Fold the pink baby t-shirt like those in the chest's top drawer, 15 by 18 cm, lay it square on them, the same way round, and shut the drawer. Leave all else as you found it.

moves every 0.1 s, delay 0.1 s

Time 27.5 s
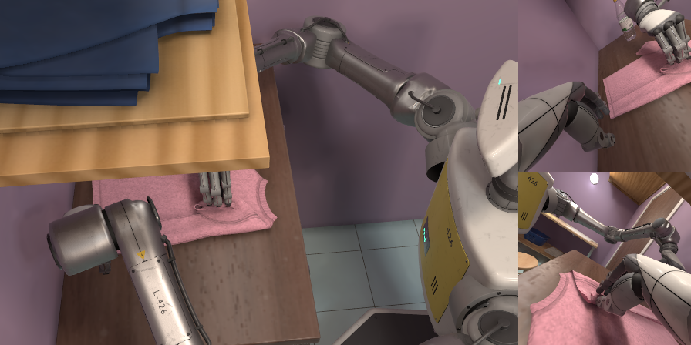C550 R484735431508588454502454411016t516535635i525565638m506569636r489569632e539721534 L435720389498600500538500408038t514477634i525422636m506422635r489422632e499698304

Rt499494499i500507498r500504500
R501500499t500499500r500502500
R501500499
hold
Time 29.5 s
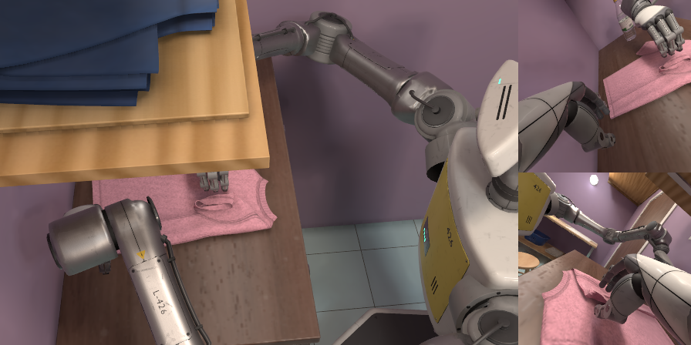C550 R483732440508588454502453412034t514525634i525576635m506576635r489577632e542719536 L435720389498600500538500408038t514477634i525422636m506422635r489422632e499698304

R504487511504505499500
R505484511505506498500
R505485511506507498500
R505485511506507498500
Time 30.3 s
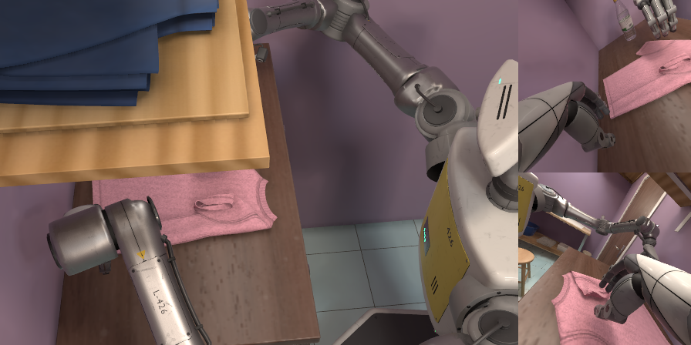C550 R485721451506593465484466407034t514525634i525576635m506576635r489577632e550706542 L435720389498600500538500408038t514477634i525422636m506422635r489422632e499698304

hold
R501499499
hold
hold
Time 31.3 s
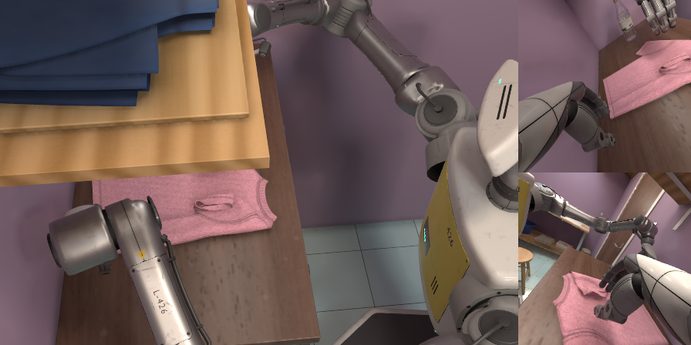C550 R486720452506594466482468407034t514525634i525576635m506576635r489577632e551704542 L435720389498600500538500408038t514477634i525422636m506422635r489422632e499698304

R501500493504498501500t500497500i500503500m500503500r500503500
R500502487507495502500t499494500i500507500m500506500r500507500
R498502483508493503500t498491499i500510500m500509500r500510500
R498503483508493503500t498489499i500511500m500511500r500511500
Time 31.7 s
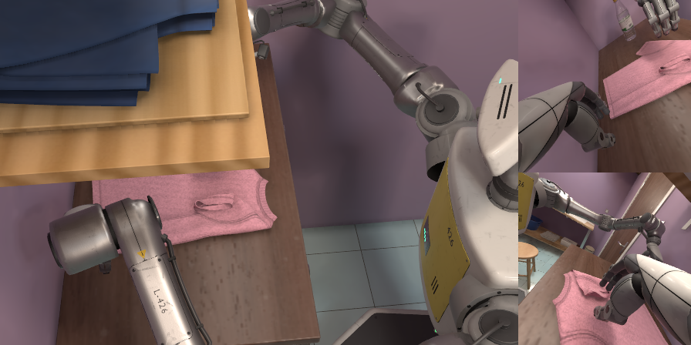C550 R485721449506596472488473404042t514522634i525580635m507580635r489581632e548704540 L435720389498600500538500408038t514477634i525422636m506422635r489422632e499698304

R499503484508494502500t499491500i500509500m500509500r500508500
R500502485508494502500i500505500e478495485
R500502484508493503500e479496485
R499502484508493503500e479496484
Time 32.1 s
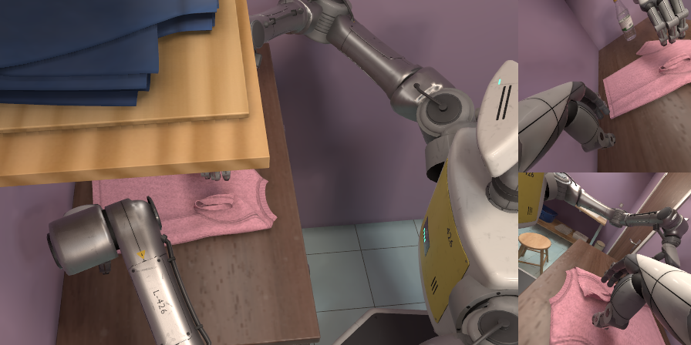C550 R484722443505599484498484401063t512511634i525590635m507590635r489591632e539703535 L435720389498600500538500408038t514477634i525422636m506422635r489422632e499698304

R499503484508493503500
R499504484508493503500
R499503484507493503500
R500503484507494503500
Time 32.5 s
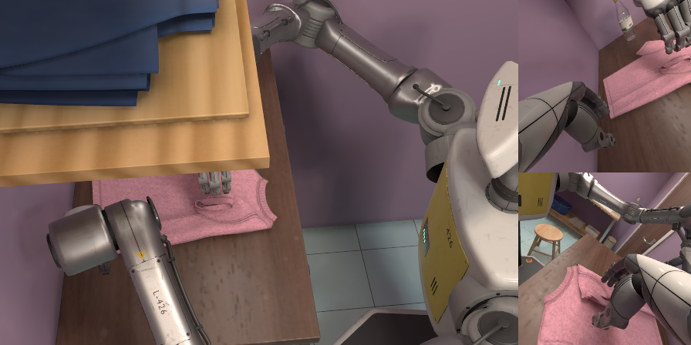C550 R483724437502600496508496400063t512511634i525590635m507591635r489591632e531701528 L435720389498600500538500408038t514477634i525422636m506422635r489422632e499699304

R500503485508494503500
R500504485508494502500
R500510490507495502500
R501517495505496501500
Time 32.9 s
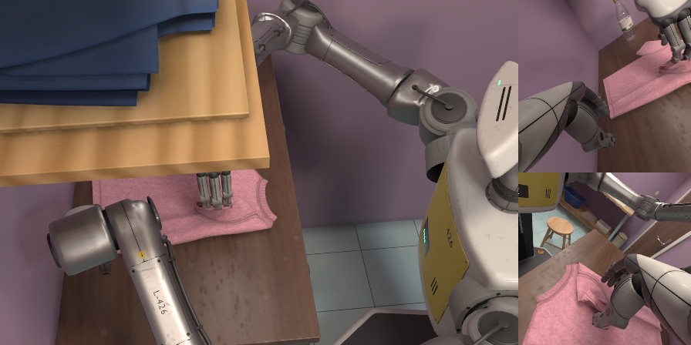C550 R482726431499600507517507402063t512511634i525590635m507591635r489591632e523699521 L435720389498600500538500408038t514477634i525422636m506422635r489422632e499698304

R501521498504497501500
R502520498504498501500
R502512498
hold
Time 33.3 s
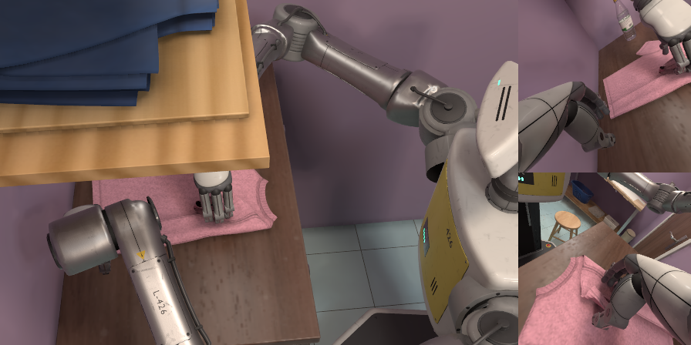C550 R483735431497599514521514403063t512511634i525590635m507591635r489591632e521702518 L435720389498600500538500408038t514477634i525422636m506422635r489422632e499699304

hold
R501499500
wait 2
R501499500
R501499501
hold
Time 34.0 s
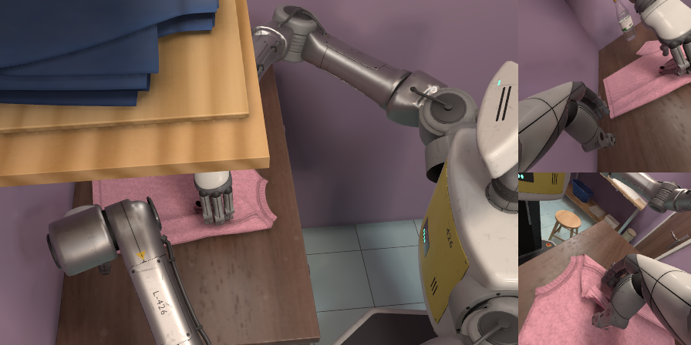C550 R482735430497599514521514403063t512511634i525590635m507591635r489591632e521703518 L435720389498600500538500408038t514477634i525422636m506422635r489422632e499699304

hold
hold
R500500503
R500500506
R500499508
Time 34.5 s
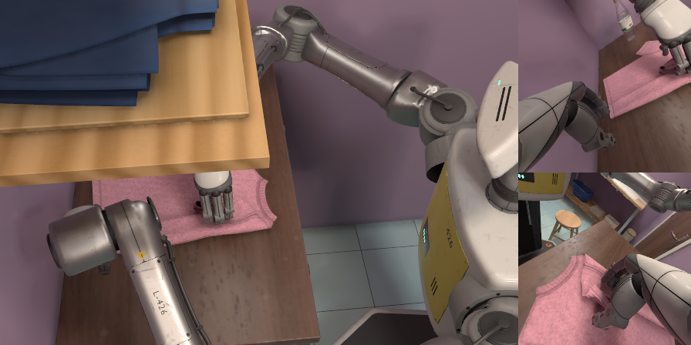C550 R482735431497599514521514403063t512511634i525590635m507591635r489591632e521703519 L435720389498600500538500408038t514477634i525422636m506422635r489422632e499699304

R499499509501500500500
R499500509
R499500508
R500499508
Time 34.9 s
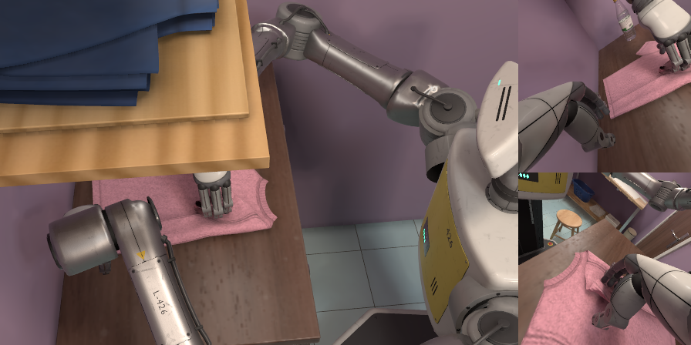C550 R482736435497599514521514403063t512511634i525590635m507591635r489591632e523703520 L435720389498600500538500408038t514477634i525422636m506422635r489422632e499699304

R500499508
R500500508
R499500508
R499499509
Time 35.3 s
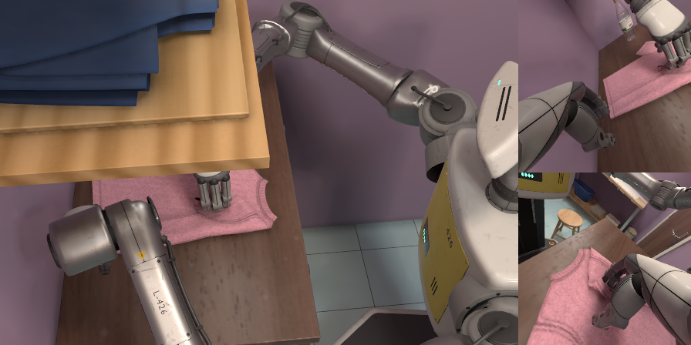C550 R481736439497599514521514403063t512511634i525590635m507591635r489591632e524703522 L435720389498600500538500408038t514477634i525422636m506422635r489422632e499699304

R499499509
R499499509
R499499508
R498499508
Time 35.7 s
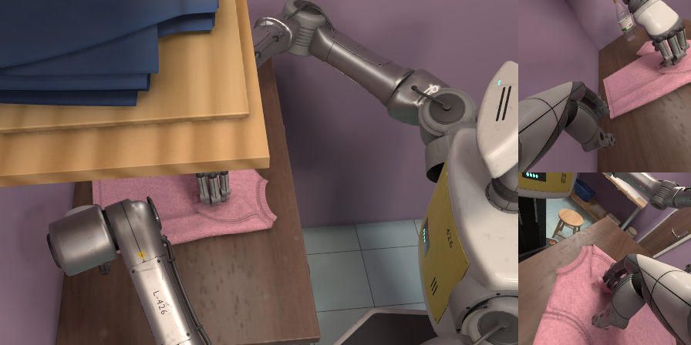C550 R480736442497599514521514403063t512511634i525590635m507591635r489591632e526703524 L435720389498600500538500408038t514477634i525422636m506422635r489422632e499699304

R498499509e502497502
R499498509
R500498508
R499499508
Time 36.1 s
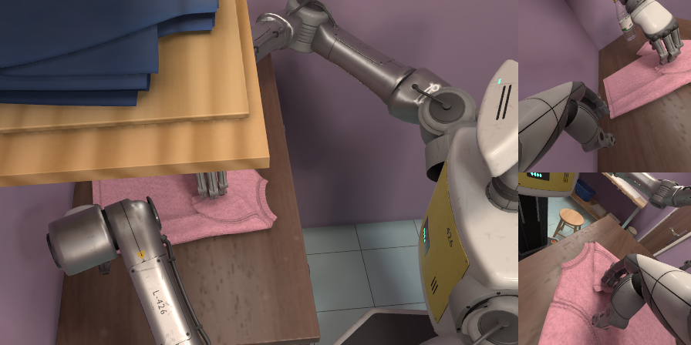C550 R479736446497599514521514403063t512511634i525590635m507591635r489591632e528702526 L435720389498600500538500408038t514477634i525422636m506422635r489422632e499698304

R498499508
R499499509
R500499508
R500499505
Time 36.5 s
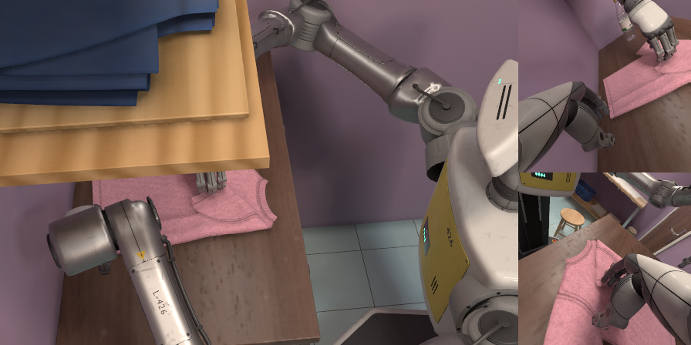C550 R478736450497599514521514403063t512511634i525590635m507591635r489591632e530702527 L435720389498600500538500408038t514477634i525422636m506422635r489422632e499698304

hold
hold
hold
hold
hold
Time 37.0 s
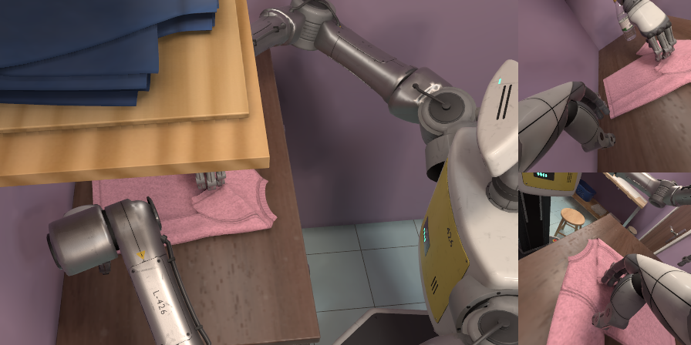C550 R478736452497599514521515403063t512511634i525590635m507591635r489591632e530702528 L435720389498600500538500408038t514477634i525422636m506422635r489422632e499698304

R502499499
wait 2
R501499499
hold
R501498500t500503500i500498500m500498500r500498500 L503499501t500498500i500502500m500501500r500501500
R503493505499503501500t501506500i500495500m500495500r500495500 L508499506500499500500
R505487510498507502500t501509500i500491500m500492500r500492500 L515499511500497500500
R506484513497509502500t502510500i500489500m500490500r500490500 L519499515500497500500
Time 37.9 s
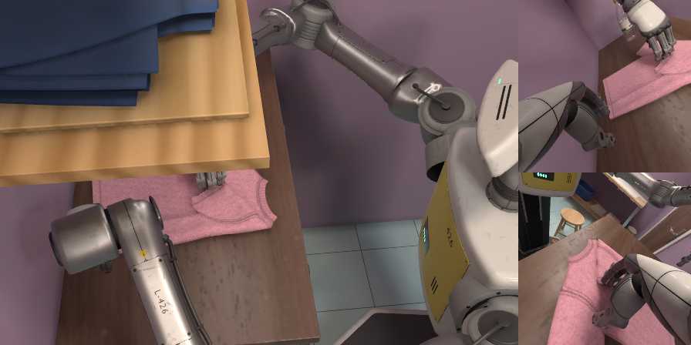C550 R478735452497599514519514403059t512514634i525589635m507589635r489589632e531701529 L436720390499600500539500408036t514475634i525424636m506423635r489423631e499698304

R505484513497509502500t500502500i500499500m500499500r500495500 L519499515500497500500
R505485512498509502500t500509499i500496500m500498500r500495500 L518499515500497500500
R505485513498509503500t500500499i500498500m500498500r500498500 L517499515501497500500
R507487518498510502500i500499500m500499500 L517499520501497500500
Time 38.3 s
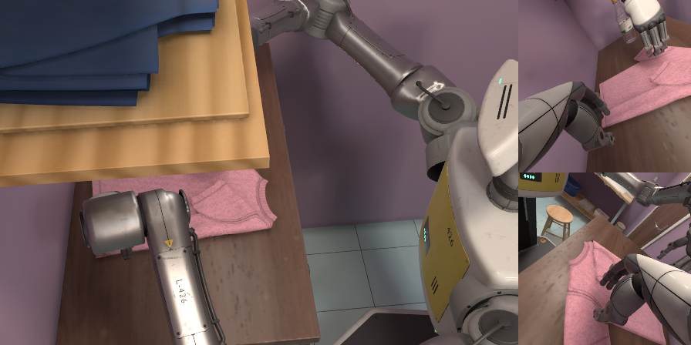C550 R480728458496599511506511401045t514521634i525582635m507583635r489580632e538698534 L443720397499600499543500410035t514475634i525424636m506423635r489423631e499698304

R509490524497510502500t500506499i500496499m500497499 L518500526
R511492527497510502500t500499501i500499500m500499500 L518500529500498500500
R511493528498510502500t500501500 L517501529500498499500
R510492527498510502500t500507499i499495500m500497500 L517501528500497499500
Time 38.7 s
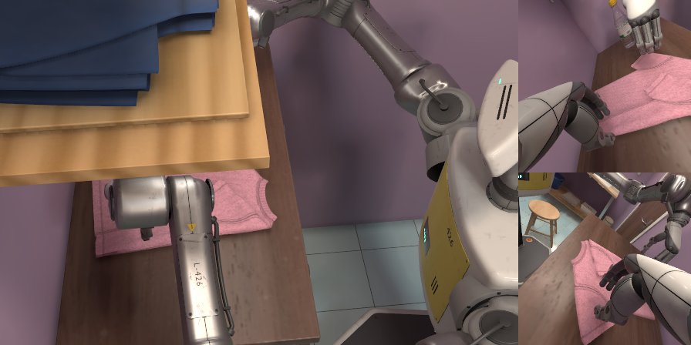C550 R483724467494600507491507401036t515526633i525577635m506579635r489579632e551695541 L450720407499600500546500411035t514475634i525424636m506423635r489423631e497698308

R510492526498510501500t500499500i500501500m500501500e532488511 L517501527
R510492526498510501500t500505500i500498500m500499500 L518500528501498500500
R510492526498510502500t499495501i501503500 L517500528501498500500e495497522
R510492526498510502500i500501500 L517500528500497500500e496496521
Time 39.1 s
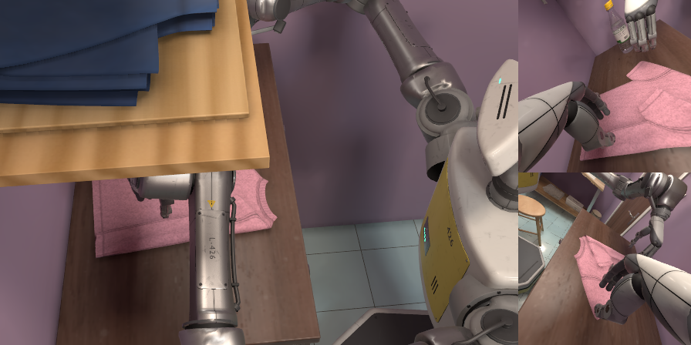C550 R487721479492600505476503403035t515527634i525576635m506579635r489579632e565690546 L457721419500600500549500413035t514475634i525424636m506423635r489423631e495698317

R510492526498510502500 L517500528500497500500e496497523
R509494522498509501500 L515503530e496500526
R507496519498509501500 L512506532501498500500
R505498517498508501500 L510507533
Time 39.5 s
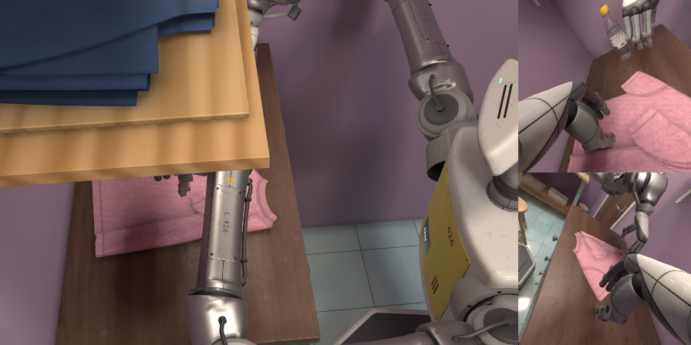C550 R491718490490599503463499407038t514524634i525577635m506578635r489579632e580684548 L464722432500600500552500415035t514475634i525424636m506423635r489423631e493696327

R506498517498508501500 L510507533500498500500
R507498516498508501500 L511507533500498500500
R506498516498508501500 L511507533
R506498516498508501500 L511507533501498501500
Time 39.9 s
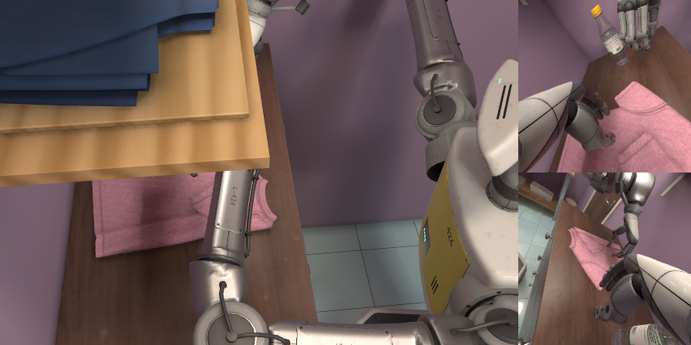C550 R492718497489599501452496413038t514524634i525577635m506578635r489579632e590679548 L468725447501600499555499416035t514475634i525424636m506423635r489423631e492696340

R506498517498507501500 L511507532
R506498517498507501500 L511507532501498501500
R506498516498508501500 L511507533500498500500
R506498516498508501500 L511507533500498500500
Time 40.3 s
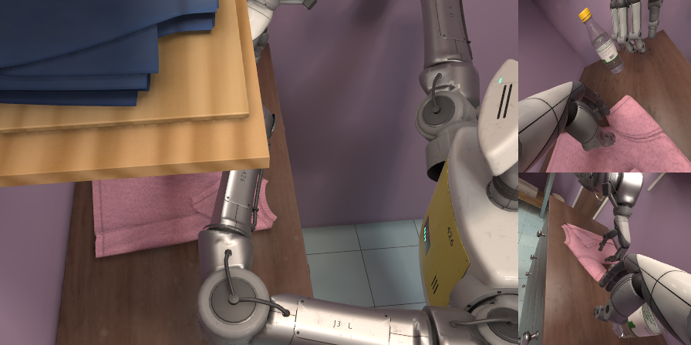C550 R494718505488599499442492419038t514524634i525577635m506578635r489579632e598673546 L472728461500600500557500418035t514475634i525424636m506423635r489423631e493698353

R506498516498507501500 L510506531501498501500
R504498509499505501500 L507503519e505498520
Le502498508
hold
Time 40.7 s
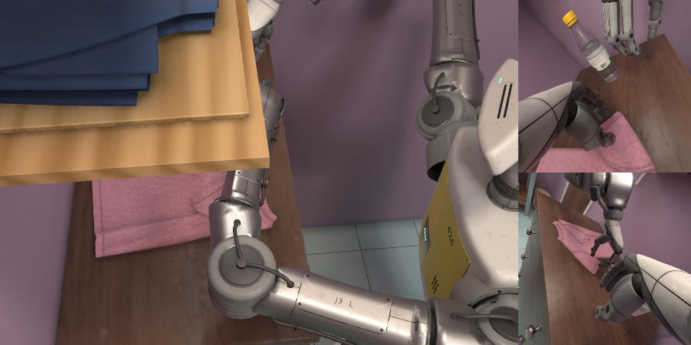C550 R496718511486599497435489425038t514524634i525577635m506578635r489579632e604669544 L475731474500600500559500419035t514475634i525424636m506423635r489423631e496697365

hold
L501499499500500500500
R502499500
L502501500
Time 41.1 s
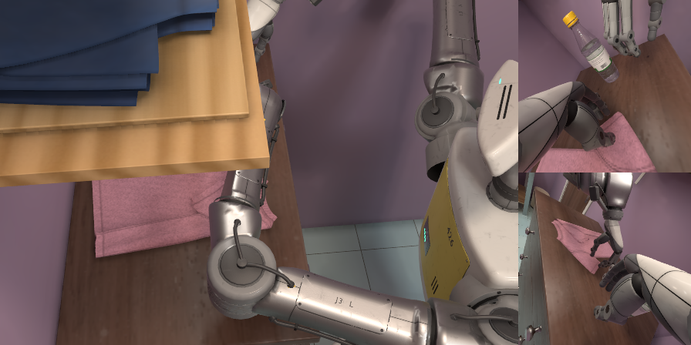C550 R496717511486599498434489425038t514524634i525577635m506578635r489579632e604669544 L475731473500600500559500419035t514475634i525424636m506423635r489423631e496697365

L501506499
L501509499
L500510499
L501506499
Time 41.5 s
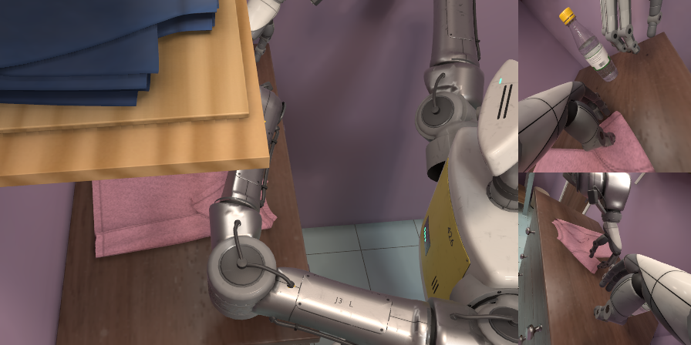C550 R496717511486599498434489425038t514524634i525577635m506578635r489579632e604669544 L475734474500600500559500419035t514475634i525424636m506423635r489423631e496699365

L501503499
L501503500
L501504500
L501503499
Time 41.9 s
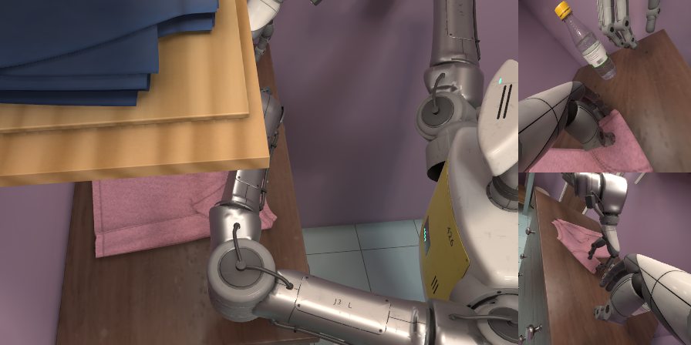C550 R496717511486599498434489425038t514524634i525577635m506578635r489579632e604669544 L475736474500600500559500419035t514475634i525424636m506423635r489423631e496701365

hold
hold
L501499499
L501500499
L501501499
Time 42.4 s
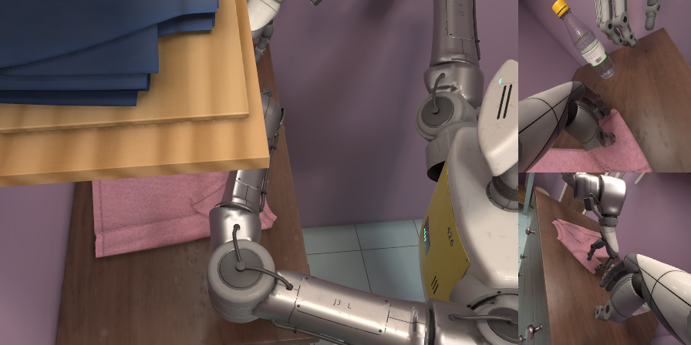C550 R496717511486599498434489425038t514524634i525577635m506578635r489579632e604669544 L475737474500600500559500419035t514475634i525424636m506423635r489423631e495701365

hold
L501500499
L501500499
L501501499
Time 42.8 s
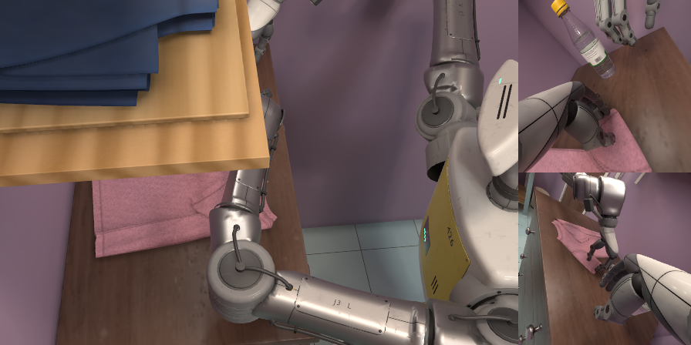C550 R496717511486599498434489425038t514524634i525577635m506578635r489579632e604669544 L475738474500600500559500419035t514475634i525424636m506423635r489423631e495702365

hold
hold
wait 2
L501501499
hold
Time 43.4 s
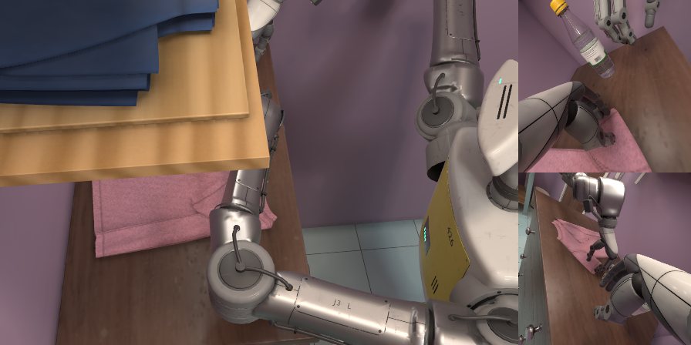C550 R496717511486599498434489425038t514524634i525577635m506578635r489579632e604669544 L475738474500600500559500419035t514475634i525424636m506423635r489423631e495702365

hold
L501501498
hold
hold
L501501499
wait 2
Lt500500499i501499499m501501500
Lt501496500i500503500m500503500r500504500
L502501497t501495500i500505500m500505500r500505500
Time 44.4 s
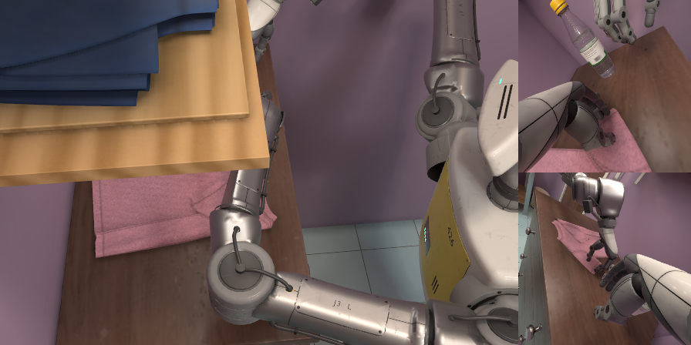C550 R496717511486599498434489425038t514524634i525577635m506578635r489579632e604669544 L475739474500600500559500419034t514475634i525424635m507424635r489423631e495702365

L503500496t501496500i500504500r500505500
L504501495t501495500i500505500m500505500r500505500
L504501496t501496500i500505500m500505500r500505500
L504501496r500505500
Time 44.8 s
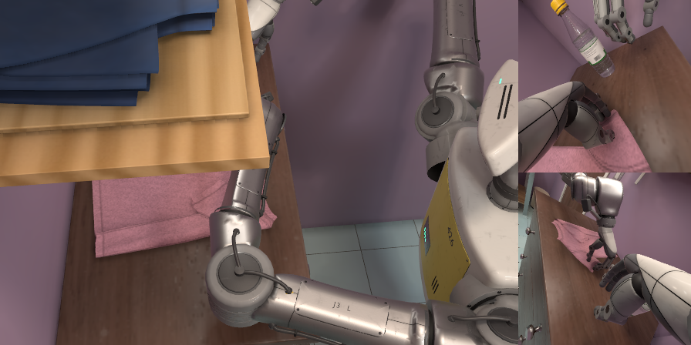C550 R496717511486599498434489425038t514524634i525577635m506578635r489579632e604669544 L476739473500600500559500419023t515469634i525429635m506430635r489430632e495703364

L503501496t501496500i500505500m500505500r500506500
L503501496t501496500i500505500m500505500r500506500
L504501496i500505500r500506500
L504501496t501496500i500505500m500505500r500506500
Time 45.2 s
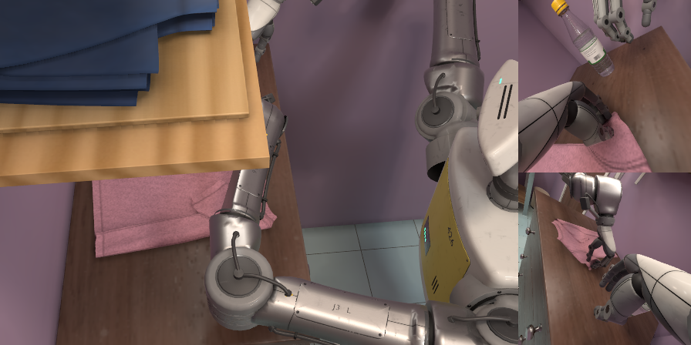C550 R496717511486599498434489425038t514524634i525577635m506578635r489579632e604669544 L477739472500600500559500419012t516464634i525435635m506436635r489437632e495703363

L503502496t501496500i500505500m500505500r500506500
Li500505500r500506500
Lt501496500i500505500m500505500r500506500
Lt501496500i500505500m500505500r500505500
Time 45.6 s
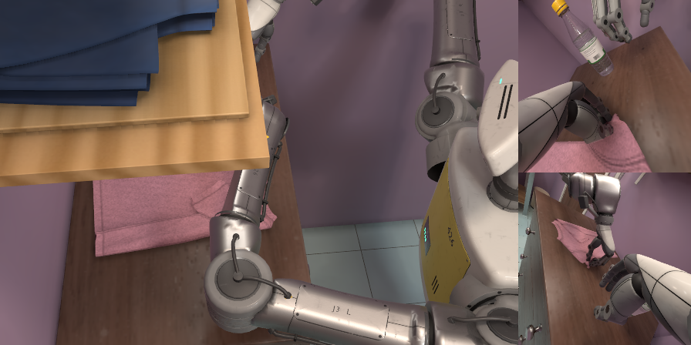C550 R496717511486599498434489425038t514524634i525577635m506578635r489579632e604669544 L477739471500600500559500419003t517460634i525441636m506441635r489444632e495703362

Lt501495500i500506500m500505500
Lt501495500i500506499m500505500
L502502499m500506500
Lt501490497i498506498m500504498
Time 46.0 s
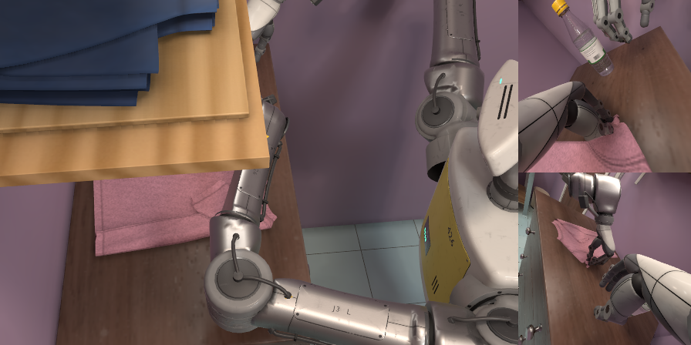C550 R496717511486599498434489425038t514524634i525577635m506578635r489579632e604669544 L477739471500600500559500419000t517460636i526445636m507444636r489448632e495703362

Lt502481494i497510496m499506497
L501502498t503474490i496514494m499508495
Lt503475490m499508496
Lt503475490
L501501499t503476490
Lt503476491
Lt503476491
L501497497501500500500t503476491
L502492494502500500500t503476491
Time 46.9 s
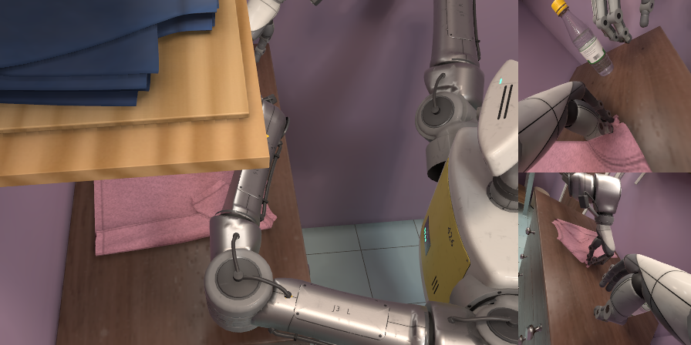C550 R496717511486599498434489425038t514524634i525577635m506578635r489579632e604669544 L477738471500600500559500419000t517459635i526446636m506445636r489448632e495703362

L502489492503500501500t503476491
L502486491503500501500t503476491
L503485491503500501500t503476491
L503484491503500500500t503476491
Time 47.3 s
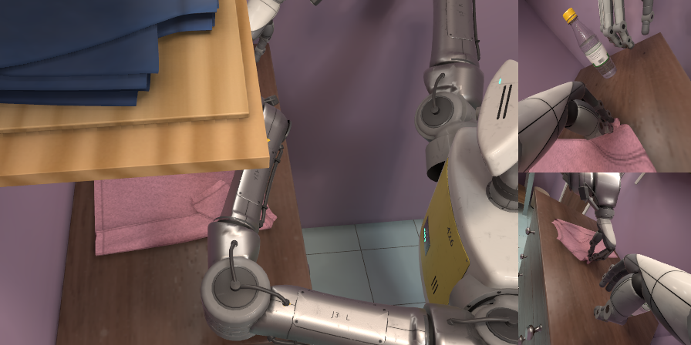C550 R496717511486599498434489425038t514524634i525577635m506578635r489579632e604669544 L478734468499600504559504419000t517458635i526446636m506445636r489448632e494702358

L503486490503500500500t503476491
L502489488503501501500t503476491
L502490487504503501500t503476491
L503491487504504501500t503476491
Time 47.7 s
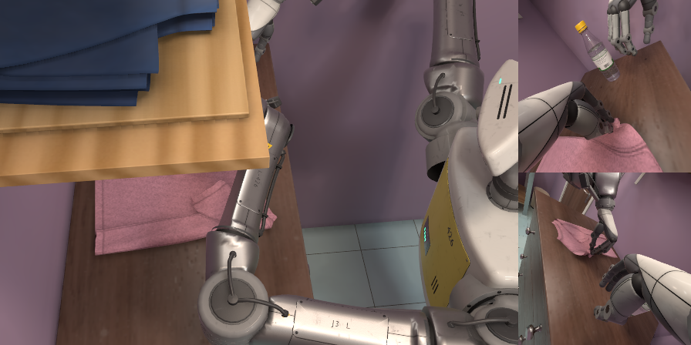C550 R496717511486599497434489425038t514524634i525577635m506578635r489579632e604669544 L479729465498600509558508419000t517458635i526446636m506445636r489448632e493701353

L503491486504503501500t503476490
L503491487504503501500t503476490
L503492486504503501500t503476490
L503494485503503501500t503476491
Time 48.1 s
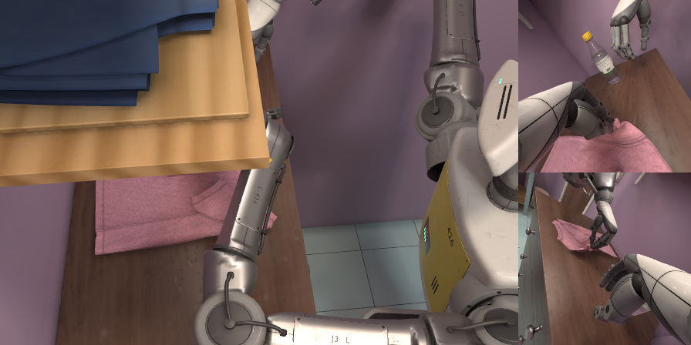C550 R496717511486599497434489425038t514524634i525577635m506578635r489579632e604669544 L479725460497599515554514417000t517458635i526446636m506445636r489448632e492703345

L503496484503503501500t503476491
L503497484504503501500t503476491
L503497484504503501500t503476491
L503497483504503501500t503476491
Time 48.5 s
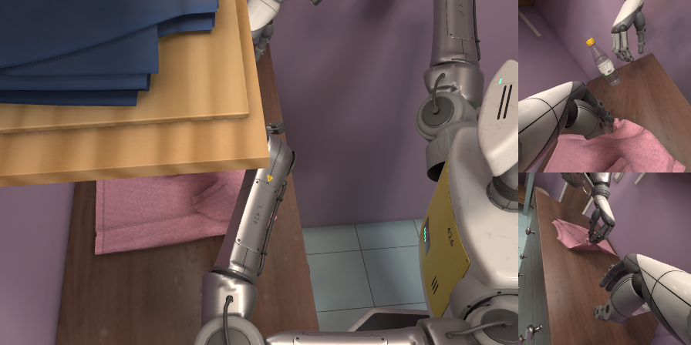C550 R496717511486599497434489425038t514524634i525577635m506578635r489579632e604669544 L480724453496598521550520416000t517458635i526446636m506445636r489448632e492706337

L504498484503504501500t503476491
L504500484503504501500t503476490
L503502484504503501500t503476490
L503503484504503501500t503476490
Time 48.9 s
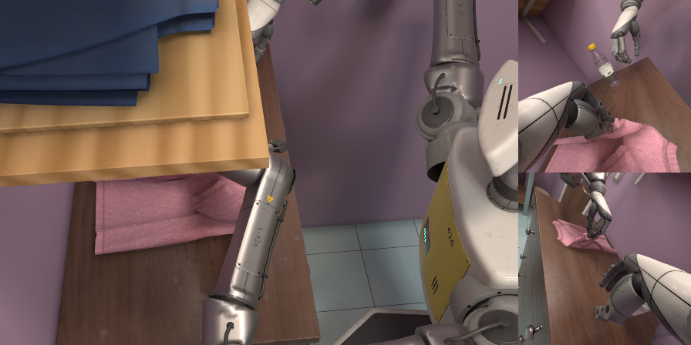C550 R496717511486599497434489425038t514524634i525577635m506578635r489579632e604669544 L481723447495596526545525414000t517458635i526446636m506445636r489448632e493709329

L503503484504503501500t503476491e504510479
L503503484504503502500t503476491e504507481
L503504484503503502500t503476491e505511480
L504505486503503501500t503476491e505514483
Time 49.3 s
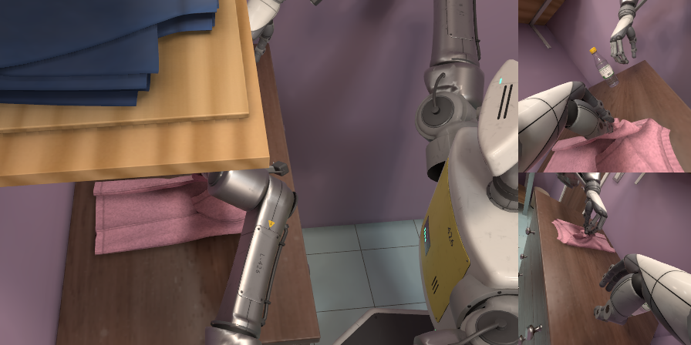C550 R496718511486599498434489425038t514524634i525577635m506578635r489579632e604669544 L482725441494595532541531414000t517458635i526446636m506445636r489448632e494713320

L503505488504502501500t503476491e505513485
L503507488504502501500t503476490
L503506488504502501500t503476490
L504506488504502502500t503476490
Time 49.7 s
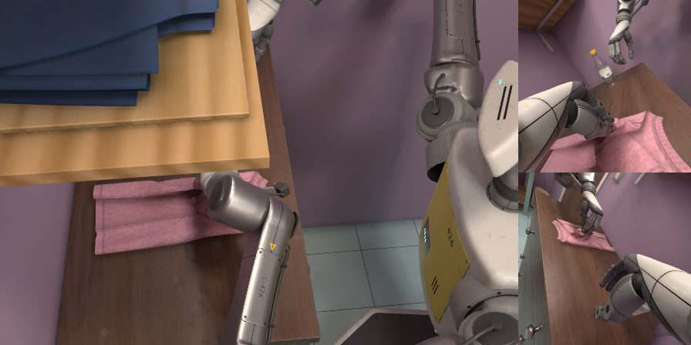C550 R496717511486599498434489425038t514524634i525577635m506578635r489579632e604669544 L483728436493593537538537415000t517458635i526446636m506445636r489448632e496719313

L503507489503502502500t503476491
R501499499 L502507491503503501500t503476491
L501507493503503501500t503476491
L501507494503502501500t503476491
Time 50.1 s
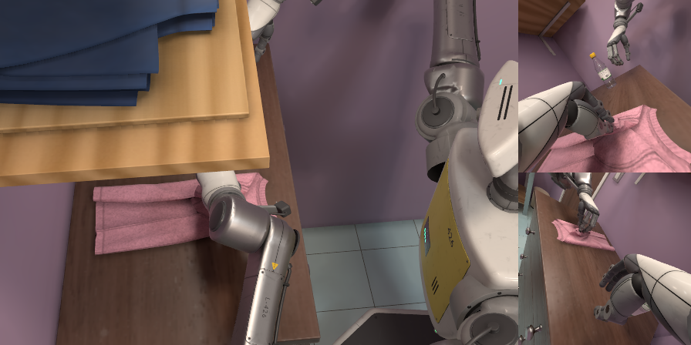C550 R496717511486599498434489425038t514524634i525577635m506578635r489579632e604669544 L484731433493591542534541415000t517458635i526446636m506445636r489448632e499724307

L502507494503502502500t503476490
L503507493503502502500t503476490
L502506494503502501500t503476490
Lt503476491
